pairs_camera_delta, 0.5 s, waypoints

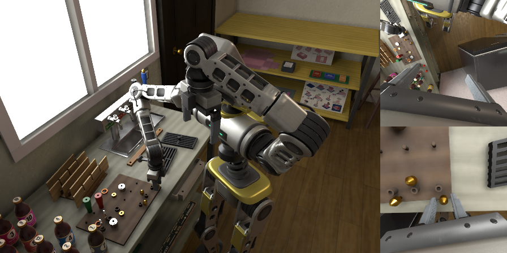R -155 279 1458, 0 81 59, 25 -57 78, 34. L 26 2 809, 1 81 59, 57 48 -67, 110. Base. Camera 1124, -1 -81 -59

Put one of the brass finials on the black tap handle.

R: position x=-2 y=-12 z=-4 grip=-34 | base forward=+0 left=+0 turn_left=+0.0
